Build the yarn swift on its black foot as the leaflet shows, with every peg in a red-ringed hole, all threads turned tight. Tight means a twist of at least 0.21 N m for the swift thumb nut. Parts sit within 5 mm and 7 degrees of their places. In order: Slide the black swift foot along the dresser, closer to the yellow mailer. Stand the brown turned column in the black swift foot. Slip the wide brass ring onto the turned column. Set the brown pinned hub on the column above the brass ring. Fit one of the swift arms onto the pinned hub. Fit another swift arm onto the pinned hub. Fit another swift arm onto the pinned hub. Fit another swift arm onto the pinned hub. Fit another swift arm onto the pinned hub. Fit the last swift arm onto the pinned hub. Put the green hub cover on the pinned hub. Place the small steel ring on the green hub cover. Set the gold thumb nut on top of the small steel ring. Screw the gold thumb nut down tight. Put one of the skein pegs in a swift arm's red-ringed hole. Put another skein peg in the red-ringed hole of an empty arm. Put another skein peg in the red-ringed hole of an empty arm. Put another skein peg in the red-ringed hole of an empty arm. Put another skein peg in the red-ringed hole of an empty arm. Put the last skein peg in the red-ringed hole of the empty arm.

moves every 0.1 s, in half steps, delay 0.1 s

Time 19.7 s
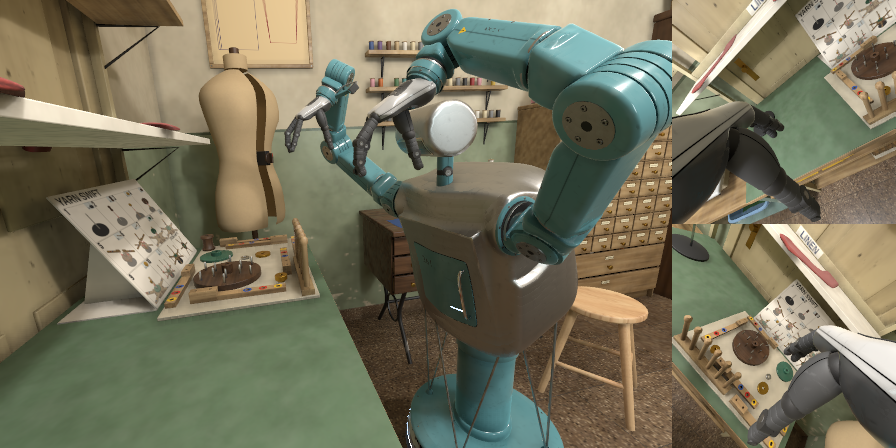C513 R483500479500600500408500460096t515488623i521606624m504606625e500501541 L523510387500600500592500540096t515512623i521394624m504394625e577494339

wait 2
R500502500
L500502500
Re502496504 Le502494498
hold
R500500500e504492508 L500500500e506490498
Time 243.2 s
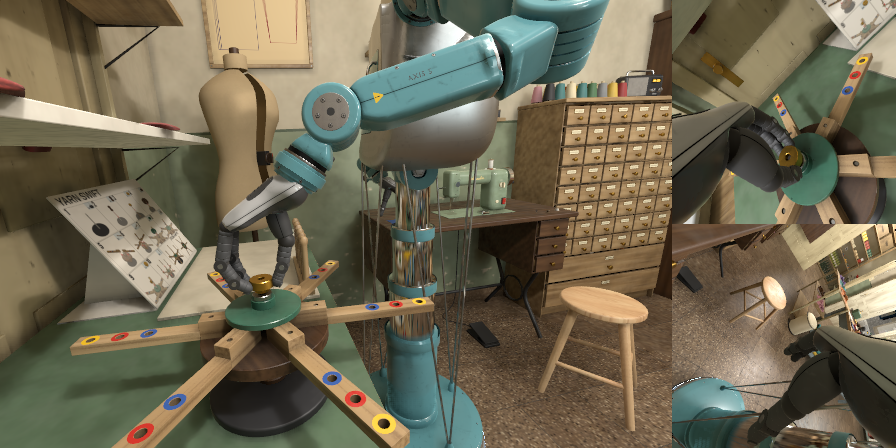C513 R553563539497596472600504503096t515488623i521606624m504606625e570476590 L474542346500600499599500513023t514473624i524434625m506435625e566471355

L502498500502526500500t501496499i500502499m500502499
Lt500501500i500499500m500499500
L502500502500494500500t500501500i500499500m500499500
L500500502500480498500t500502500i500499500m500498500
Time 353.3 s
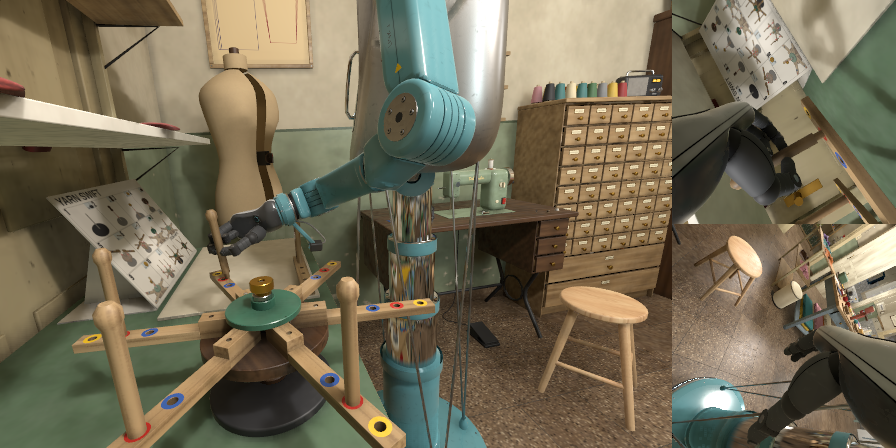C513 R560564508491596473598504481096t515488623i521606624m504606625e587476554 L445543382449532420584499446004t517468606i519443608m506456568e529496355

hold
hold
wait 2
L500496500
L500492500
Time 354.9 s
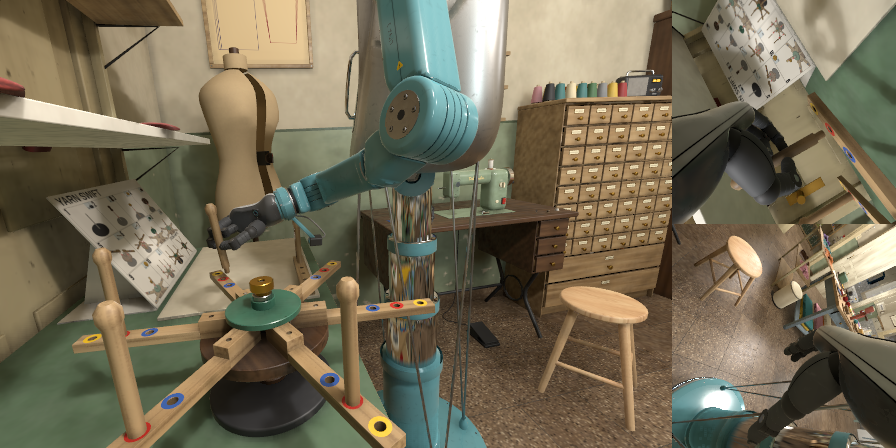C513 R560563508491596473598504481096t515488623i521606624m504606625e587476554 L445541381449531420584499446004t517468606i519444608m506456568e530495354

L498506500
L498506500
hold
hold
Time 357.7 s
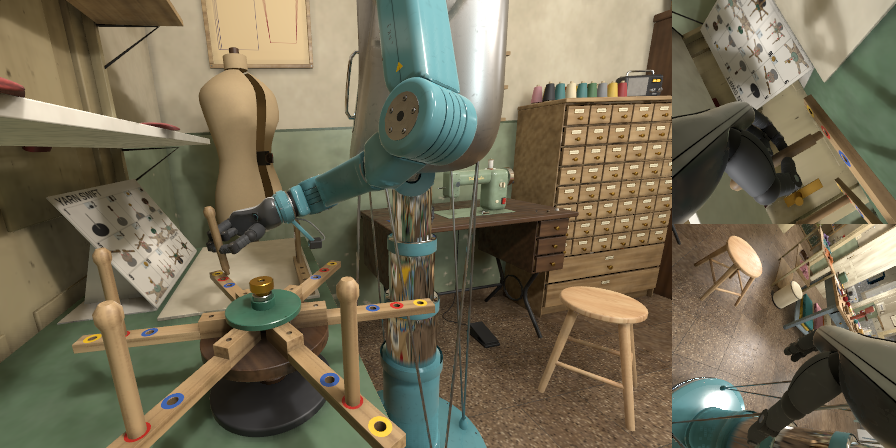C513 R560563508491596473598504481096t515488623i521606624m504606625e587476554 L444542381449532420584499446004t517468606i519444608m506456568e530495354

hold
hold
L500502498
L498504498
hold
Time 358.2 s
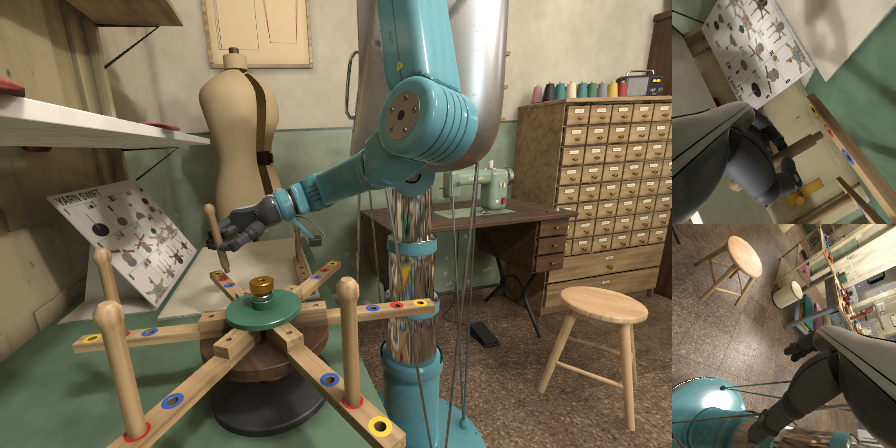C513 R560563508491596473598504481096t515488623i521606624m504606625e587476554 L444542381449532420584500446003t517468606i519444608m506456568e530495354

L500502500
hold
Lt501498500
L500500500502500500500
hold
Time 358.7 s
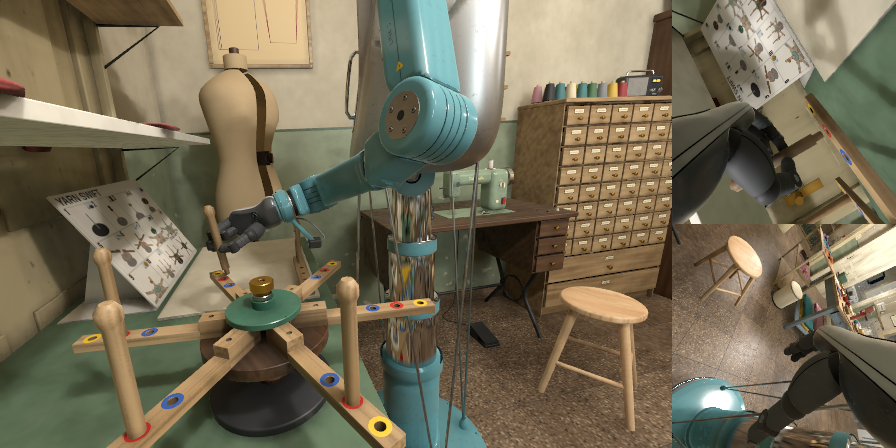C513 R560563508491596473598504481096t515488623i521606624m504606625e587476554 L444542381449532420584500446003t518468607i519444608m506456568e530495354

hold
hold
L500502500
L500502500498500500500
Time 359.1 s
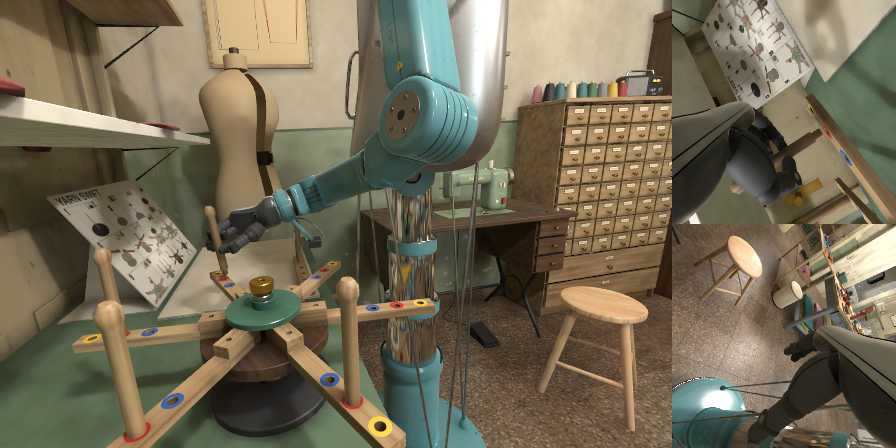C513 R560563508491596473598504481096t515488623i521606624m504606625e587476554 L444542381449533420584500446003t518468607i519443608m506456568e530495354

L498504502
hold
L500504500
L502504500
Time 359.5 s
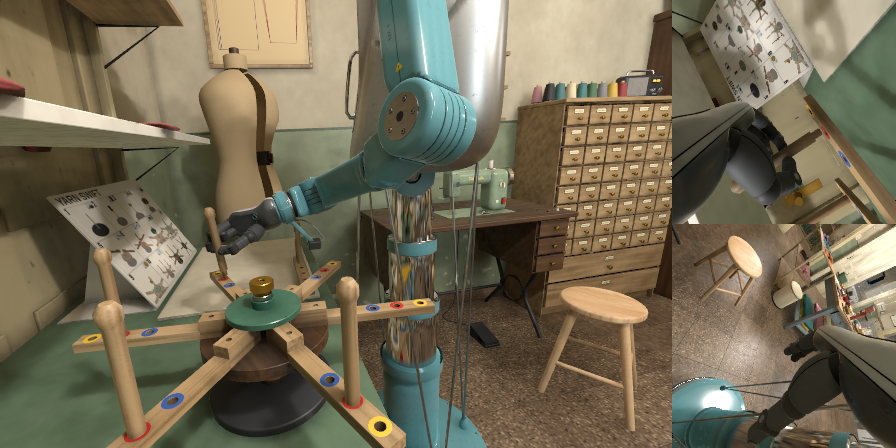C513 R560563508491596473598504481096t515488623i521606624m504606625e587476554 L444543381449532420584499446003t518468607i519443608m506456568e529496354

L502506500
hold
L498504500
L498504500
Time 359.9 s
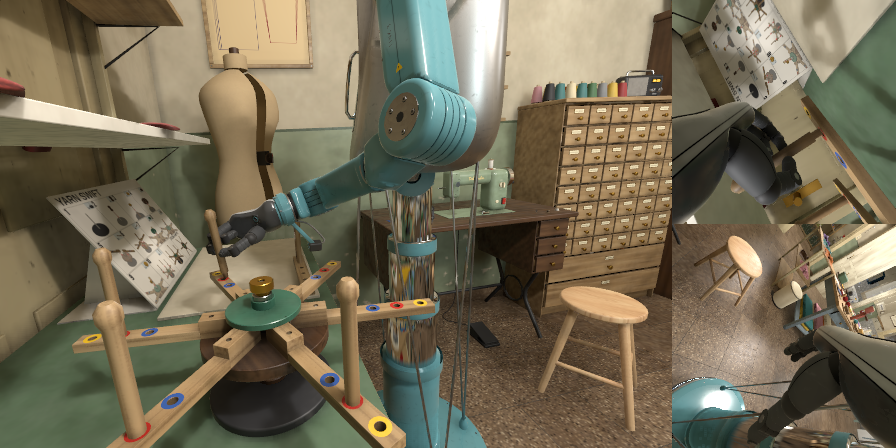C513 R560563508491596473598504481096t515488623i521606624m504606625e587476554 L444544381449532420584500446003t518468607i519443608m506456568e530496355

L500504500
L502506500
L500506500
L500498500
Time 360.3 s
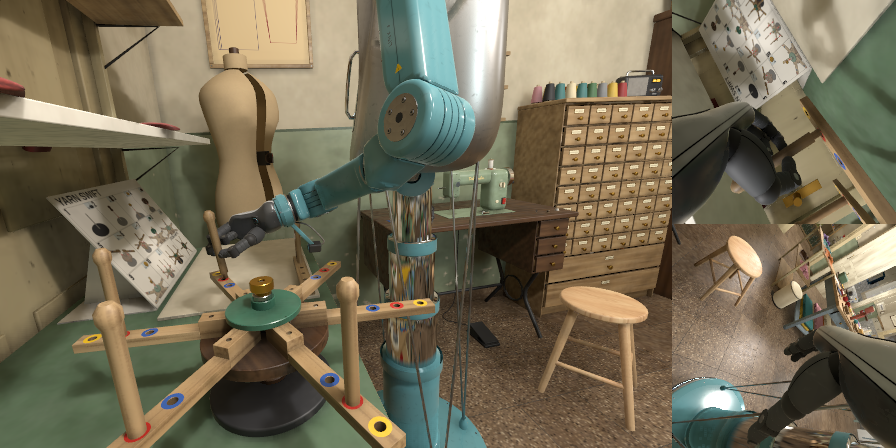C513 R560564508491596473598504481096t515488623i521606624m504606625e587476554 L444544381449532420584500446003t518467607i519443608m506456568e529496355

L500496500
hold
hold
hold
hold
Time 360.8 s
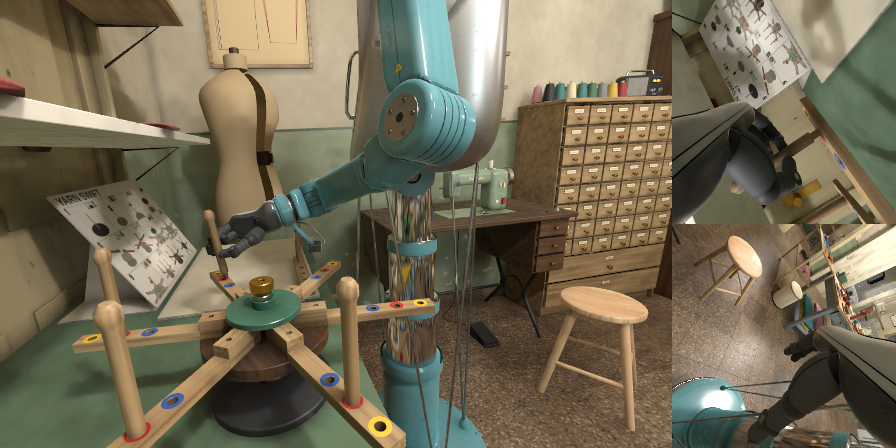C513 R560563508491596473598504481096t515488623i521606624m504606625e587476554 L444544381449532420584499446003t518468607i519443608m506456568e529496355

L500494500
L500490500
L500488500
L500488500
L500492500
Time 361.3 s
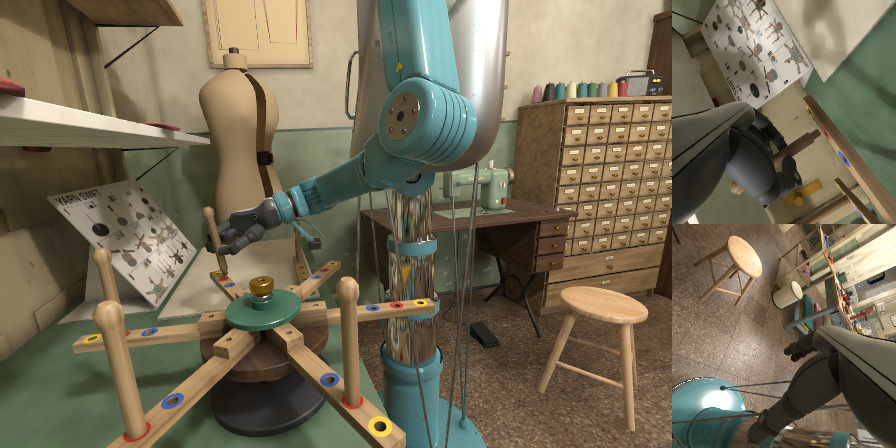C513 R560563508491596473598504481096t515488623i521606624m504606625e587476554 L444542381449532420584500446003t518468607i519443608m506456568e530495354

hold
hold
L500500500498500502500
L500500500496500504500
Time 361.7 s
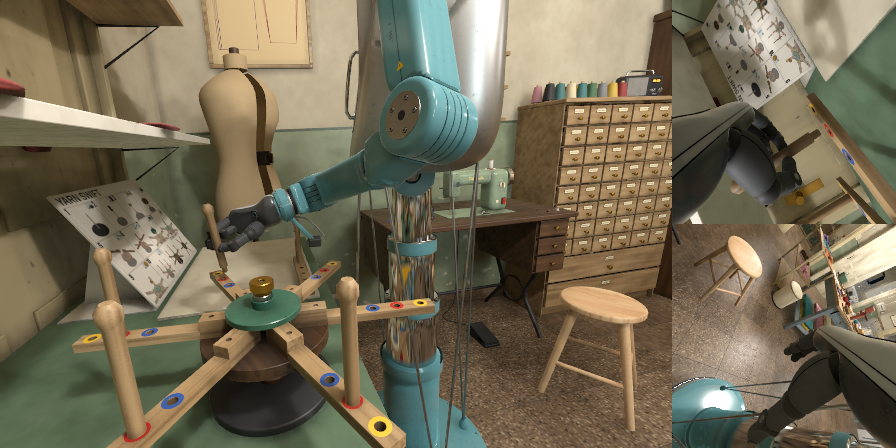C513 R560563508491596473598504481096t515488623i521606624m504606625e587476554 L444541381449531420584500446003t518468607i519443608m506456568e530495354

L500500500490500506500
L500498500488500508500
L500500500490500508500
L500500500492500506500
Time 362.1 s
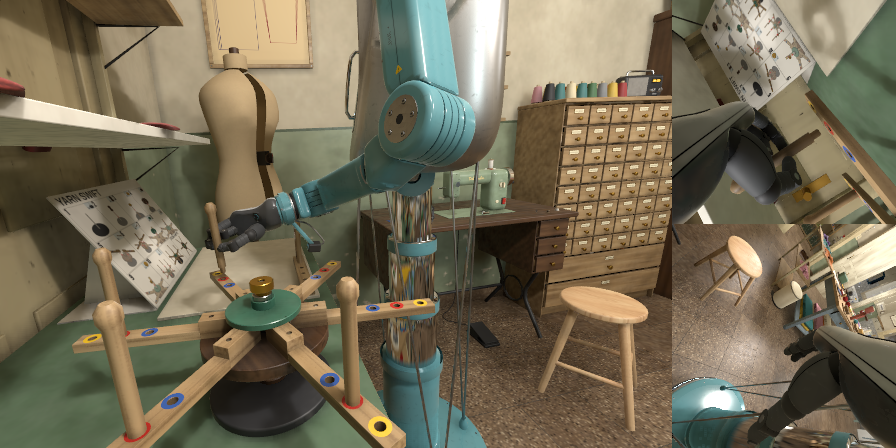C513 R560563508491596473598504481096t515488623i521606624m504606625e587476554 L444541381448524418584500446003t518468607i519443608m506456568e530496355

hold
hold
hold
L500502498
L502504498
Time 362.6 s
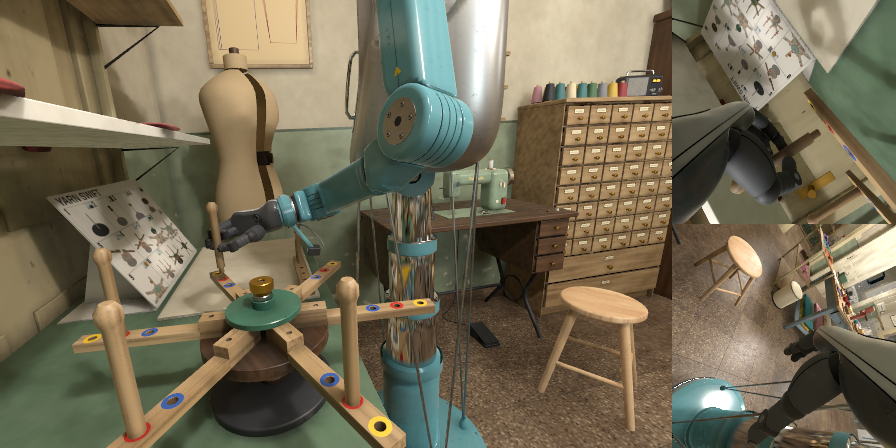C513 R560563508491596473598504481096t515488623i521606624m504606625e587476554 L444541381447521418584501446003t518468607i519443608m506456568e529497356

hold
L500502500
hold
Lt499499498i500504498
hold
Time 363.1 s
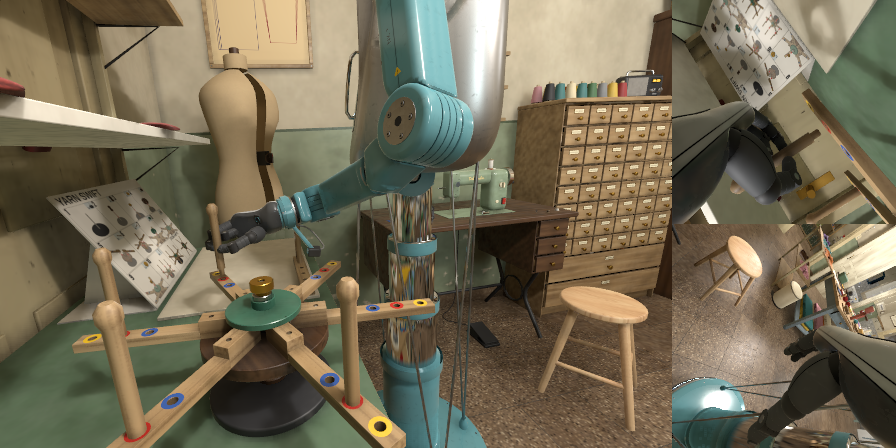C513 R560563508491596473598504481096t515488623i521606624m504606625e587476554 L444541381447521418584500446003t518468607i519443608m506456568e529497356

L500502500
hold
L500502500
L500502500
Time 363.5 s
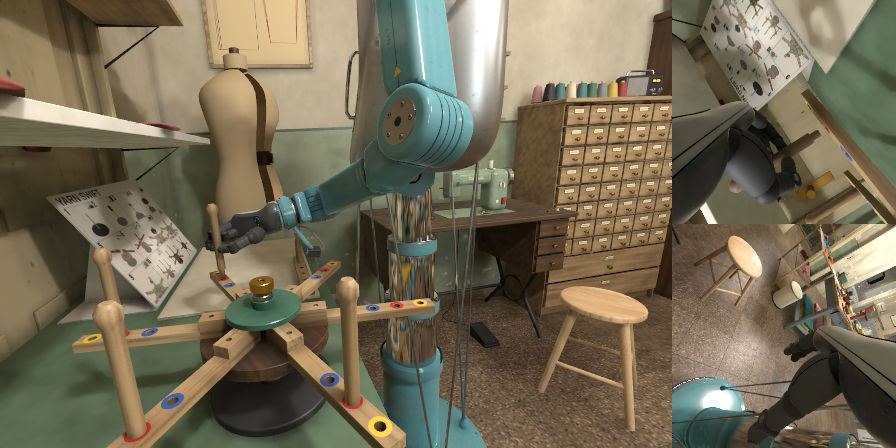C513 R560563508491596473598504481096t515488623i521606624m504606625e587476554 L444542381447521418584500446003t518468606i518443608m506456568e529497357

L500504502
L500504502
L500504500
L500504500
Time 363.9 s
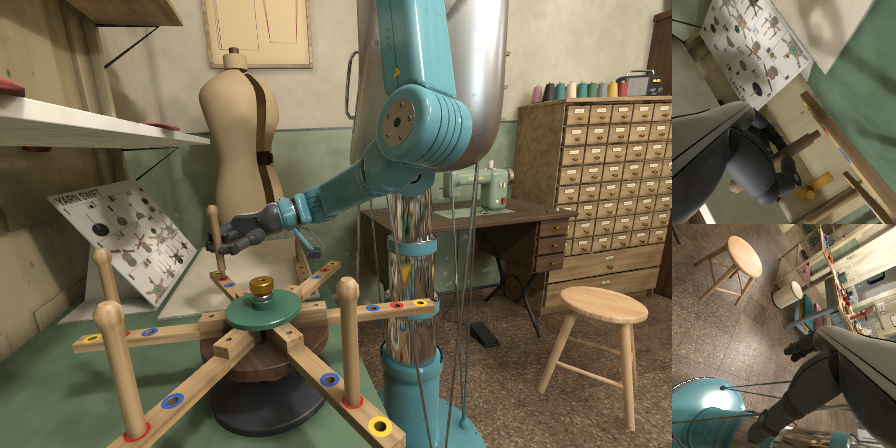C513 R560563508491596473598504481096t515488623i521606624m504606625e587476554 L444543381447521418584500446003t518468606i518443608m506456568e529497357

L500504500
L500504500
L500506500
hold
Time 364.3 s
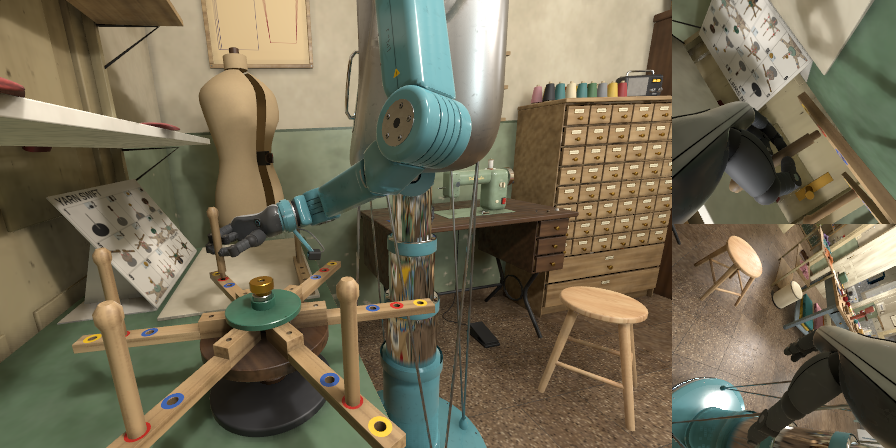C513 R560563508491596473598504481096t515488623i521606624m504606625e587476554 L444543381447521418584501446003t518468606i518443608m506456568e529497357

L500504500
L500504500
L500504500
L500504500
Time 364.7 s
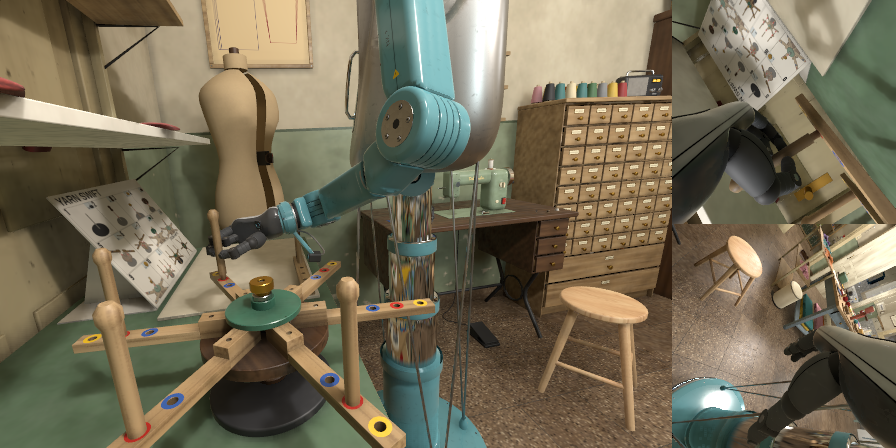C513 R560563508491596473598504481096t515488623i521606624m504606625e587476554 L444544381447521418584500446003t518468606i518443608m506456568e529497358

L500504500
L500504500
L500504500
hold
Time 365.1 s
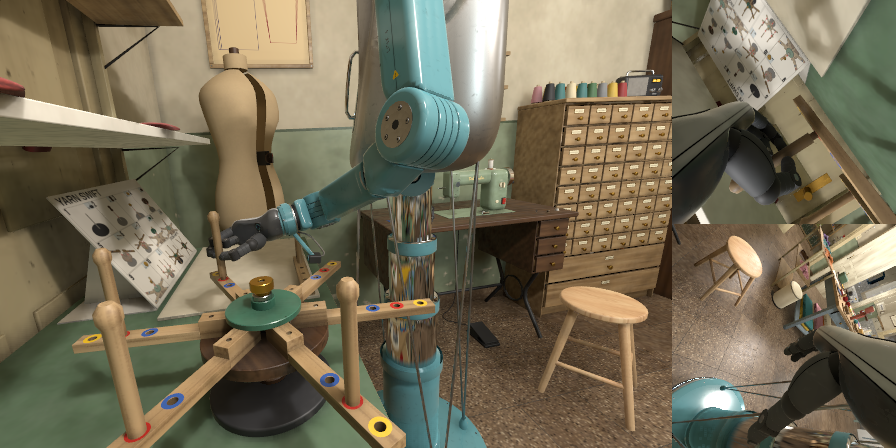C513 R560563508491596473598504481096t515488623i521606624m504606625e587476554 L444545381447521418584501446003t518468606i518443608m506456568e529497358

L500502500
hold
hold
hold
Lt500499500i501502499
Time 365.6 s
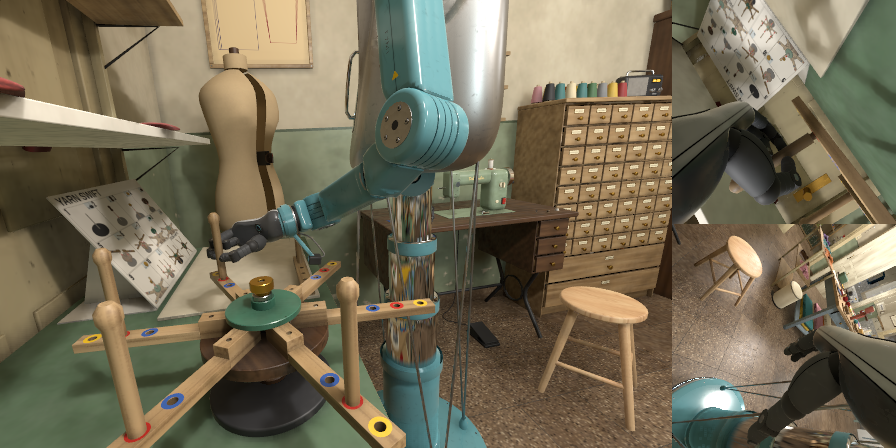C513 R560563508491596473598504481096t515488623i521606624m504606625e587476554 L444546381447521418584501446003t518468606i518443608m506456568e529497358

Lt501500500i500501500
Lt500501500i500499500
Lt500502500i500498500
Lt499503500i499498500
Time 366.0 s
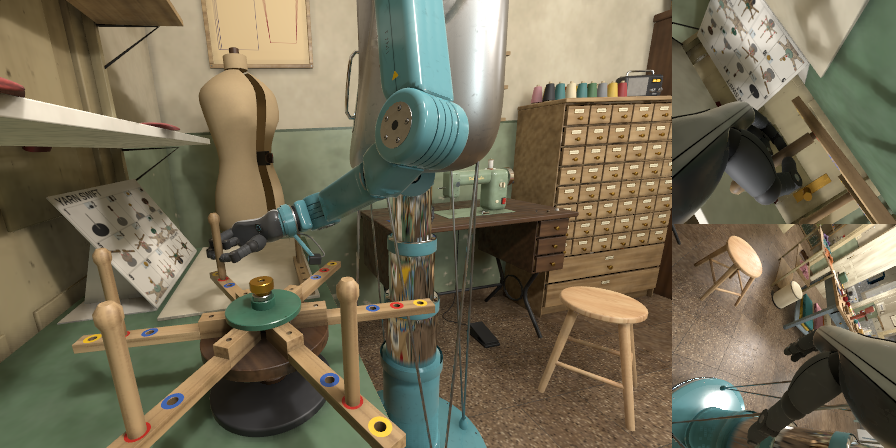C513 R560563508491596473598504481096t515488623i521606624m504606625e587476554 L444546381447521418584501446005t518469607i518442609m506456568e529497358

Lt499503500i499497500
Lt499505500i499492499m500500502
Lt500503499
Lt500501500m500500502
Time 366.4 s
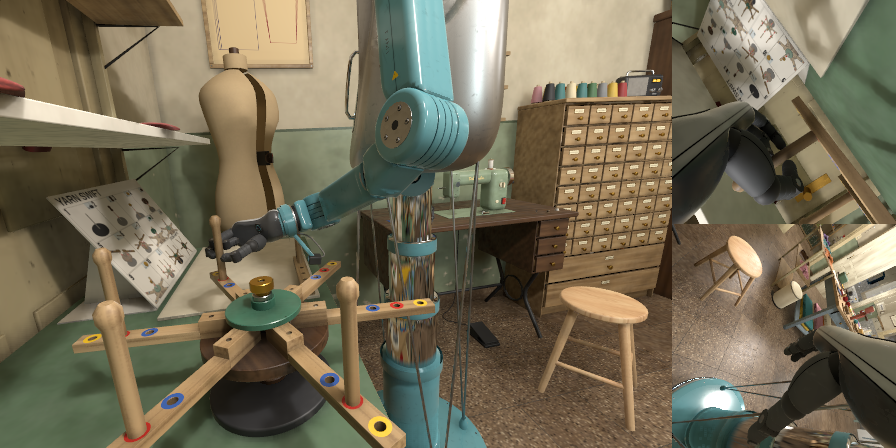C513 R560563508491596473598504481096t515488623i521606624m504606625e587476554 L444546381447521418584500446012t517473607i518436608m506456569e529497358

Lt500499500i500499500m500501504
Lm500501504
Lm500500503
hold
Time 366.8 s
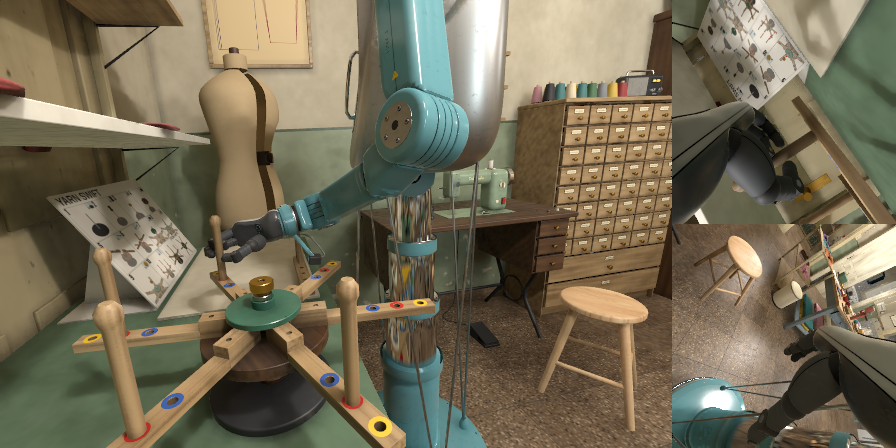C513 R560563508491596473598504481096t515488623i521606624m504606625e587476554 L444546381447521418584500446013t517473607i517434608m506457573e529497358

hold
L504498506
L508494512
L515490524
L519486529
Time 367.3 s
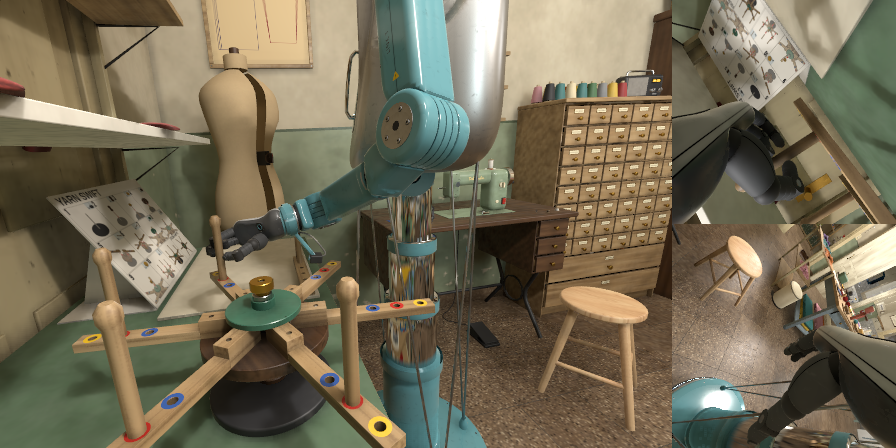C513 R560563508491596473598504481096t515488623i521606624m504606625e587476554 L445545382447521418584500446013t517473607i517434608m506456574e529498359

L517488527
L511492518
L506498508
hold
